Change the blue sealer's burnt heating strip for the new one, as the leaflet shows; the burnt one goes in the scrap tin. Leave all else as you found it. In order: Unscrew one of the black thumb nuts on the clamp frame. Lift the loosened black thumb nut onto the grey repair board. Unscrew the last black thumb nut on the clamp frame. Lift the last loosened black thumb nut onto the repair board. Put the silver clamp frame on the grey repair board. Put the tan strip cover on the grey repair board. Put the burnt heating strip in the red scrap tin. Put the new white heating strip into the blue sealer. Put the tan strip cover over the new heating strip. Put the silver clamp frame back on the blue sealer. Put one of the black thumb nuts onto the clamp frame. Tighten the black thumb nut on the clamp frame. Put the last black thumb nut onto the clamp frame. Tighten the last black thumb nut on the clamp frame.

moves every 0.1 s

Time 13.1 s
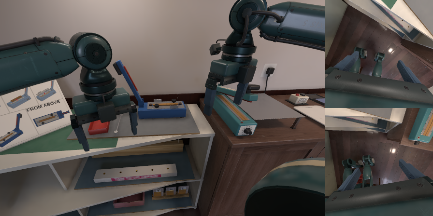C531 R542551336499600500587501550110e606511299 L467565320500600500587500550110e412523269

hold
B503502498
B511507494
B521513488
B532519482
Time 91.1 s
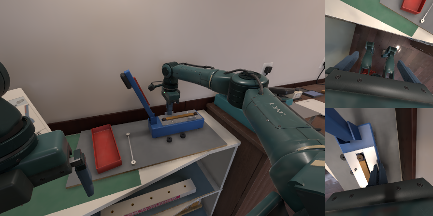C530 R509596396500600500469500595002e556538338 L455565279500600500587500550110e388522247

R500499500
R500493500500500499500
R501485499
R503478496
R508477491
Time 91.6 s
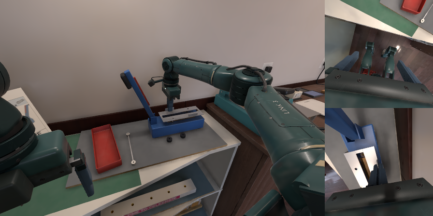C531 R510589395501600500469500595002e557536338 L455565279500600500587500550110e388522247

R519485478
R530494466
R536499459499499500500e556499482
R536500458e551500479
R536501458e548504476
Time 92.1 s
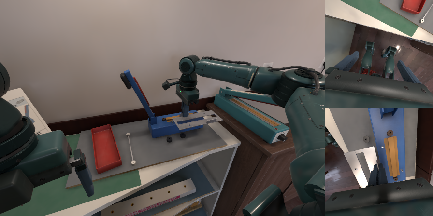C531 R527586376501600500468500595002e582534330 L455565279500600500587500550110e388522247

R533506462
R521525475
R509542490
R503545498
R501538500
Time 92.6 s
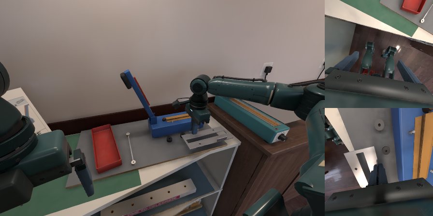C531 R534603367501600499468501595002e594540323 L455565279500600500587500550110e387522247

R500527500
R500518500
R500512500
R500508500
hold
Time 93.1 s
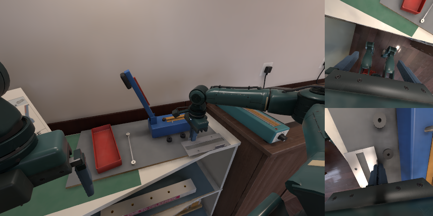C530 R534611367501600499468501595002e594543324 L455565279500600500587500550110e388522247

hold
R500501500501500500513
hold
hold
hold
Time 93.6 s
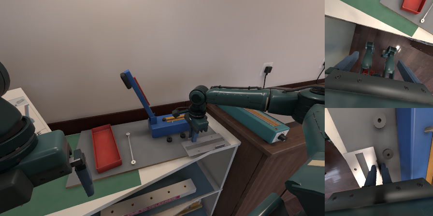C531 R534611367501600500468500595015e594543324 L455565279500600500587500550110e388522247

hold
R501496499
R501489499e499494500
R499479501
R498471503
R495467509
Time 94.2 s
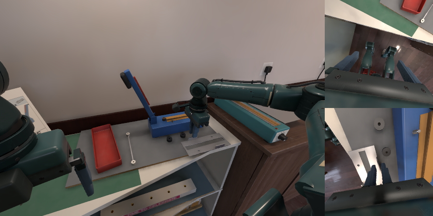C531 R534603367501600500468500595015e594540323 L455565279500600500587500550110e388522247

R490465519
R485469527
R481477534
R481487534
R484494530500500499511e468493514
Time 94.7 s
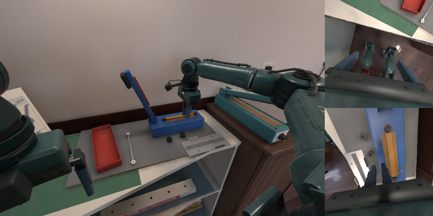C531 R526588382501600499468501595015e580535331 L455565279500600500587500550110e388522247

R488497523e474494510
R491499517
R495501510
hold
hold
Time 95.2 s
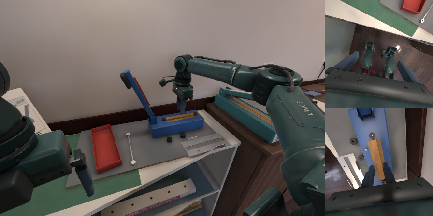C531 R522588390501600499468501595026e571534335 L455565279500600500587500550110e388522247

R500501500
R500509500500501501500
R500518500
R500520500
R500516500
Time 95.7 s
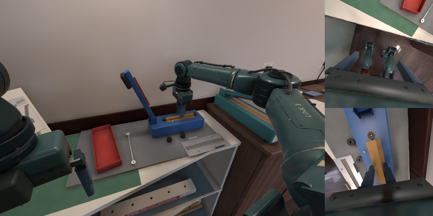C531 R522594390501600499469501595026e572537335 L455565279500600500587500550110e387522247

R500509500501500500500
hold
hold
R500500500500500500484
hold
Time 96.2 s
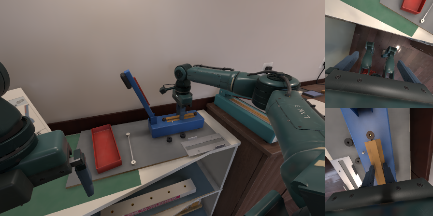C531 R522596390501600500469500595020e572538335 L455565279500600500587500550110e388522247

hold
hold
hold
R500500500500500500495
R500500500500500500504
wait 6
R500499501
hold
hold
hold
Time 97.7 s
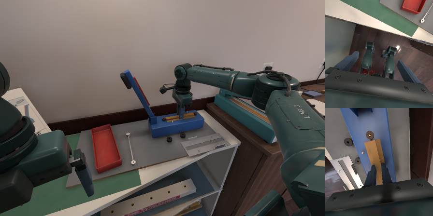C531 R522596390501600500469500595015e572538335 L455565279500600500587500550110e388522247

R500493500
R500485499
R499478499
R498475495
R491479480499500500500e506489496
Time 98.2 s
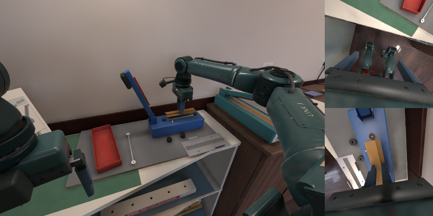C531 R521588389500600500469500595015e572535334 L455565279500600500587500550110e388522247

R483486464e510490495
R479494454e511494495
R477498451
R477500450
R477501449
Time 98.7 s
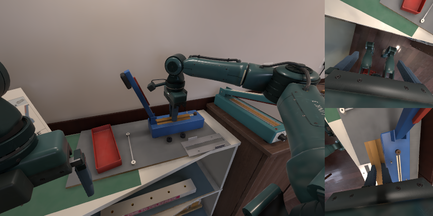C531 R510584366501600500469500595015e577532332 L455565279500600500587500550110e388522247

R477505451
R479512455e494498502
R487529472
R494544489
R498547498
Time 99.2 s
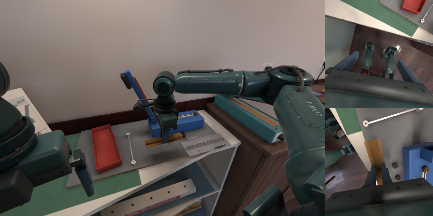C530 R502595348501600500469500595015e575535333 L455565279500600500587500550110e388522247

R500540500
R500528500500499501500
R500519500
R500512500500500500500
R500509500
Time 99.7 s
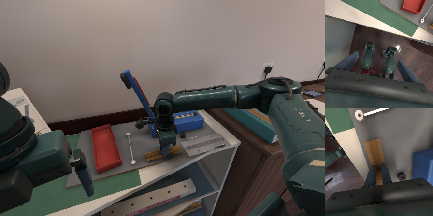C531 R502610347501600499468501595015e574541334 L455565279500600500587500550110e388522247

hold
hold
R500500500
hold
R500500500500500500511
hold
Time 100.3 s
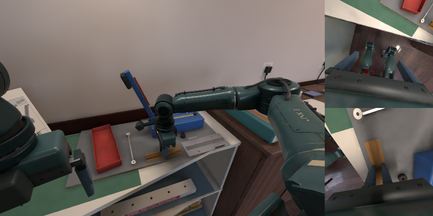C531 R502611347501600500468501595020e574541334 L455565279500600500587500550110e388522247

hold
hold
R500499500
R500491500e501492499
R501480500
R503467500
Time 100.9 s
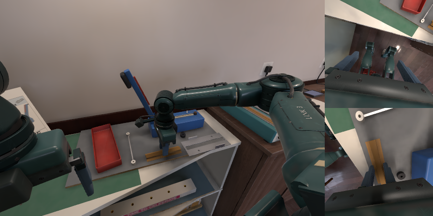C531 R502606347501600500468501595026e575538334 L455565279500600500587500550110e388522247

R508458500
R519458500
R532466502
R541481512
R542494523e528502484
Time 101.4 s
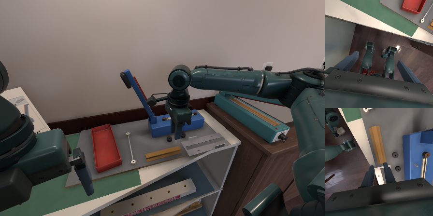C530 R515588350500600500468500595026e587534328 L455565280500600500587500550110e388522247

R538500535
R531500544
R526501548500501499500
R522500549
R520500550
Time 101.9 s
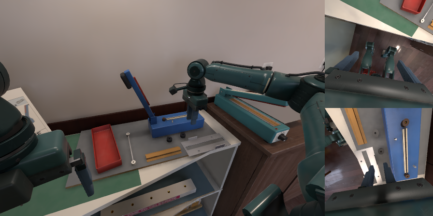C531 R532588373500600498469502595026e590536326 L455565279500600500587500550110e388522247

R520500549
R517500544e481496510
R514501537
R510500527502500499500
R506500518
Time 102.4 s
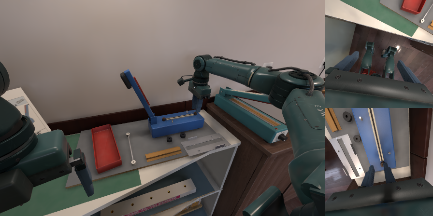C531 R541588394500600498469502595026e580535331 L455565279500600500587500550110e388522247

R502500509
R500500503
hold
hold
R499509500
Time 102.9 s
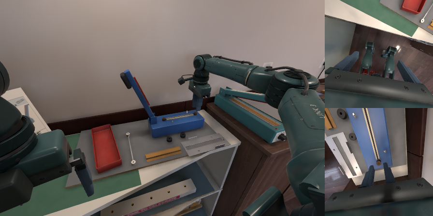C531 R541589396501600500469501595026e579535332 L455565279500600500587500550110e388522247

R499518500
R499520500
R499515500
R500509500
hold
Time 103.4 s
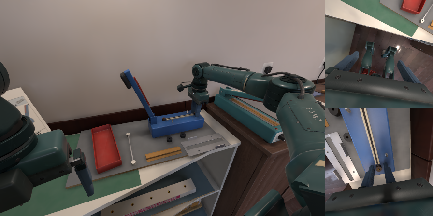C531 R541597396501600499469501595026e579539332 L455565279500600500587500550110e388522247

hold
R500500500500500500483
hold
hold
hold
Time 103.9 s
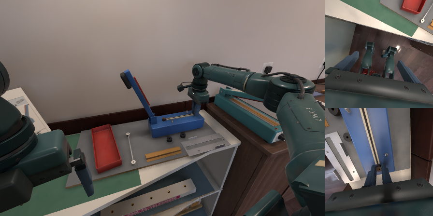C531 R541597396501600499469501595015e579539332 L455565279500600500587500550110e388522247

hold
R500500500500500500494
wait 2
R500493500
R500487500
R500481500
R499476498
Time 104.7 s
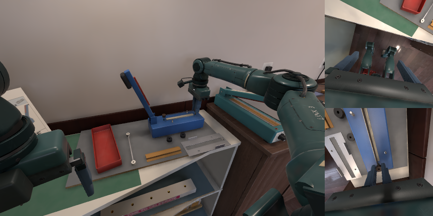C531 R541590396501600499469501595015e579537332 L455565279500600500587500550110e388522247

R497467491e504486496
R493462481500501501500e510484493
R487470467
R481484457499502500500
R473496455499507500500
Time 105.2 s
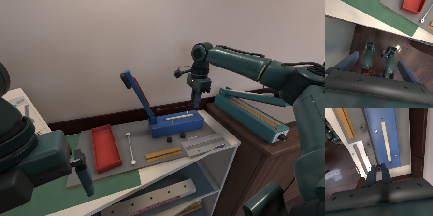C531 R534576381501600500472500596015e585532328 L455565279500600500587500550110e387522247

R466504458499512501500
R460511464499517501500e494498503
R456514468498520501500e484496508
R454515471498522501500e480498510
R454516473499523501500e474498512
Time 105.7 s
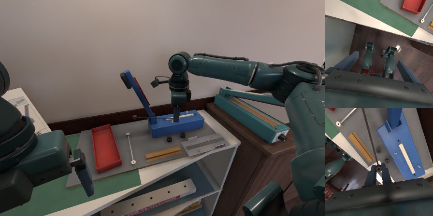C531 R512582362501600500508500600015e581531330 L455565279500600500587500550110e388522247

R454516474499523500500e471498512
R453516474499524500500e467499512
R454517474499524501500e466498510
R454516474500523501500
R454515474500523501500
